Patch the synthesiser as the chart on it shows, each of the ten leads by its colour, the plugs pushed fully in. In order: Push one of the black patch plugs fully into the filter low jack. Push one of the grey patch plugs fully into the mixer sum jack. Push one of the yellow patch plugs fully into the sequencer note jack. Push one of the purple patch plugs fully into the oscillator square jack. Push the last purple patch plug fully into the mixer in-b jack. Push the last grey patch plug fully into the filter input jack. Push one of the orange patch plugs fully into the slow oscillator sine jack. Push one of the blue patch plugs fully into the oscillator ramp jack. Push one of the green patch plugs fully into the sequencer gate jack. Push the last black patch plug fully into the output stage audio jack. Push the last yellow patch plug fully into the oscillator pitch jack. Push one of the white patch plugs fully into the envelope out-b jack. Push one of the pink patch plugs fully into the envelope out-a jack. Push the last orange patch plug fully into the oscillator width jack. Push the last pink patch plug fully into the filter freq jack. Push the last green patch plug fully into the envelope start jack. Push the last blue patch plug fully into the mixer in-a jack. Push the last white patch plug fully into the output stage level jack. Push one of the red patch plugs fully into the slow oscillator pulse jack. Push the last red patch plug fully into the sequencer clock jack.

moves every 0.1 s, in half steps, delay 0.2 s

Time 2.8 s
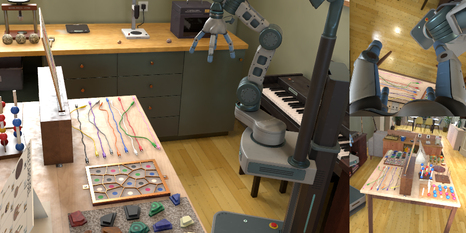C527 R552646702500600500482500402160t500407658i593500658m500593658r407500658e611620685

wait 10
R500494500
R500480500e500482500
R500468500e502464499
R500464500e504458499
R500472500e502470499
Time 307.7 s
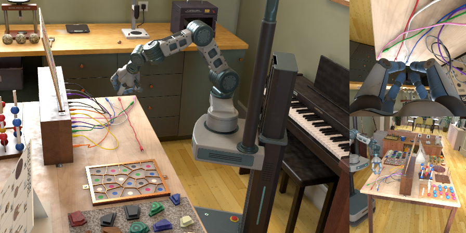C527 R450702710466583545409460505022t500479657i521500657m500521657r479500657e535622690

R529514558497536497500
R529514558497536497500
R529514558496538499500
R527516560496538499500
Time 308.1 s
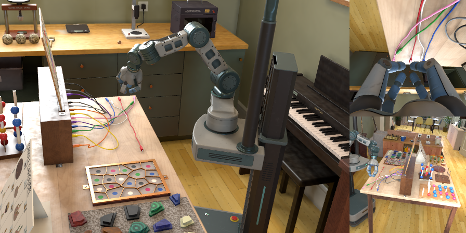C527 R457705723481585550413462531022t500479657i521500657m500521657r479500657e532625692

R528520562496536499500
R521522554497528499500
R513520542497518499500e489518517
R505516526
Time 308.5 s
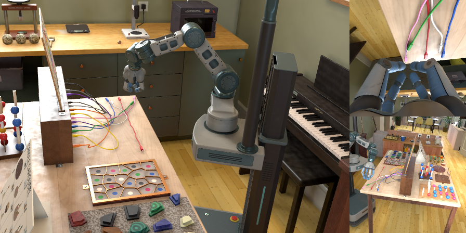C527 R463709736495586550424464555022t500479657i521500657m500521657r479500657e528627697

R503512514
R500506506
hold
R501502502
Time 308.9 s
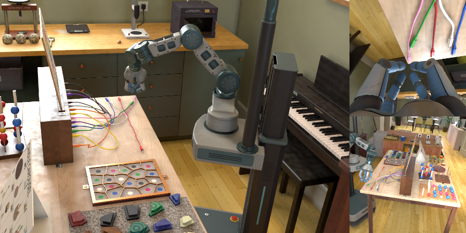C527 R464712741499587549427465559022t500479657i521500657m500521657r479500657e527630699

hold
hold
hold
R498514511500496500500
R495532523500492500500
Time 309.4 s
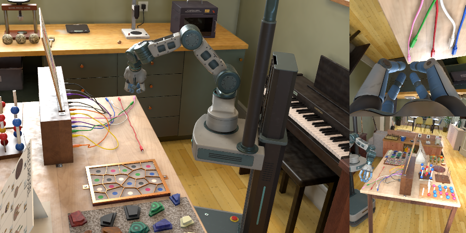C527 R464713741498587550427465559022t500479657i521500657m500521657r479500657e527630700

R496546531498488501500
R495550527498488501500
R498538518498492501500
R498522505
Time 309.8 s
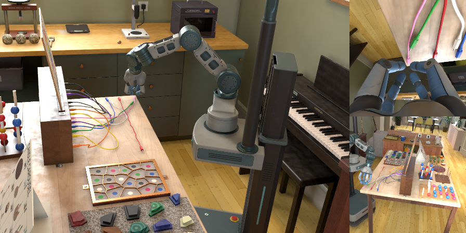C527 R463718745496587549424465555022t500479657i521500658m500521657r479500657e526632702

R500510500
R500506500
hold
hold
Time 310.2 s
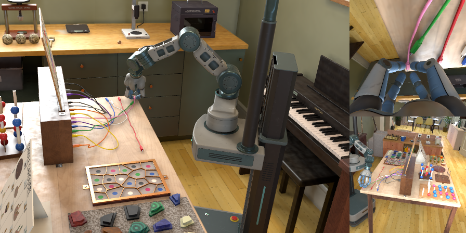C527 R463724747494587548422466553022t500479657i521500658m500521657r479500657e525634703

hold
Rt500505500i495500500m500495500r505500500
hold
R502498499500498500500t500505500i495500500m500495500r505500500
Rt500505500i495500500m500495500r505500500
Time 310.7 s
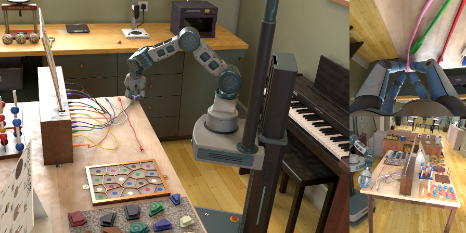C527 R463725747494587548422466553018t500482657i519500658m500519658r481500657e525634703

Rt500505500i495500500m500495500r505500500
Rt500506500i494500500m500495500r505500500
Rt500506499i493500499m500495500r505500500
R501500502t500508499i492500499m500494500r505500500
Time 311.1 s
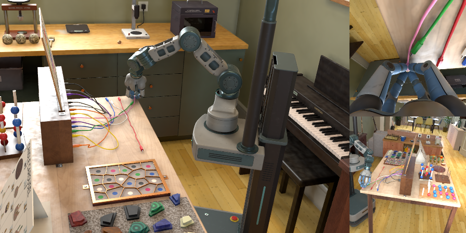C527 R463724747494587548422466552007t500486658i515500659m500513658r487500658e526633703

Ri491500498m500494499r506500499
Rt500510495i485500493m500489494r511500494
Rt500517490i475500485m500479487r522500487
Rt500522487i468500480m500472482r528500482
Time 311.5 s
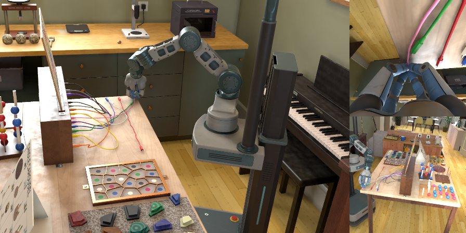C527 R463724747494587548422465552003t500488660i514500661m500511659r489500659e526633703

Ri470500481
Rm500474483
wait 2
R500498500t500524485i467500477m500470479r530500479
R500496500t500528482i462500472m500465474r535500474
R500488500i461500471m500465473r536500473
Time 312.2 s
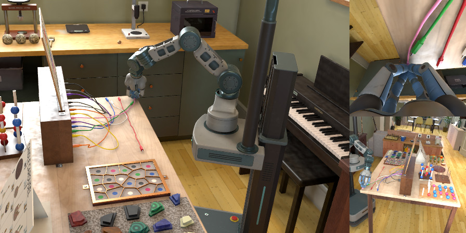C527 R463724747494587548422466552000t500489659i512500660m500508658r491500658e526633703

R497478499t500528481i461500470
R492464496500492500500
R485452495500484500500
R475452490500474500500
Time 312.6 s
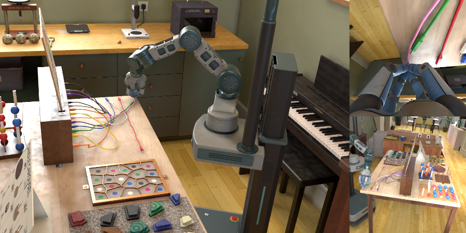C527 R463722747494587548422466552000t500489659i512500659m500508658r491500658e527632703

R464458487500466500500
R461466486500462500500e515492501
R462470483500460500500e513496502
R464472481500460500500
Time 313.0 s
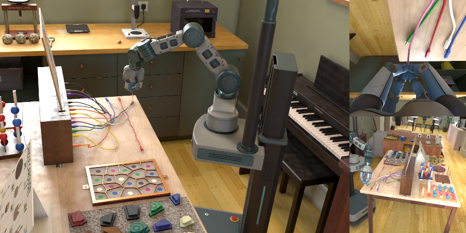C527 R458712745485587546414466537000t500489659i512500659m500508658r491500658e530628703

R463474479500460500500
R465476478501460502500
R467476478501462502500
R467476478500462500500
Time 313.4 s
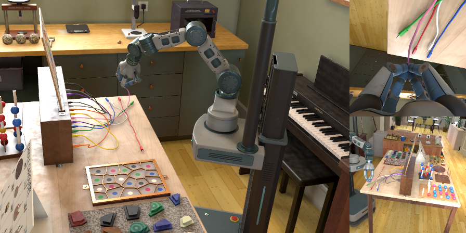C527 R449706741473588540406466511000t500489659i512500659m500508658r491500658e532626704

R465476474500460500500
R467476471498460501500
R469476471498460501500
R469478473500460500500
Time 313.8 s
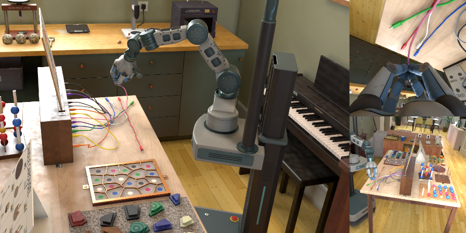C527 R442701736462587531407466483000t500489659i512500659m500508658r491500658e534625705

R469478473500462500500
R469476471500462500500
R466476469498460501500
R462480471498460501500e480514515
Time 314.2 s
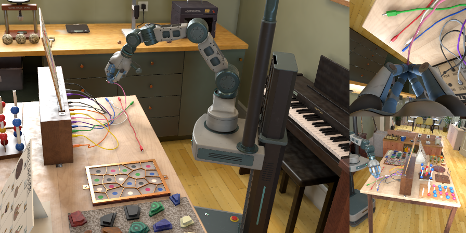C527 R435696730455587519416466458000t500489659i512500659m500508658r491500658e534624707

R460480470500460500500
R454484465500462500500
R444486460500462500500
R430492457500462500500
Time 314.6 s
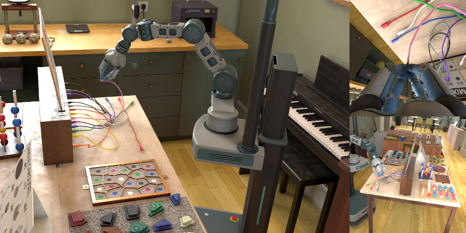C527 R427692723452588505432466435000t500489659i512500659m500508658r491500658e529626710

R417498451498462501500
R408510449498468501500
R408522454500476500500
R422526466501486502500
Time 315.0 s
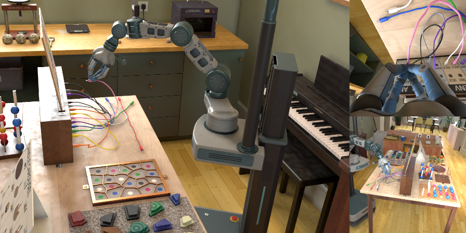C527 R413690713453588491453466419000t500489659i512500659m500508658r491500658e514631712

R442522480
R463512492
R477504495
hold
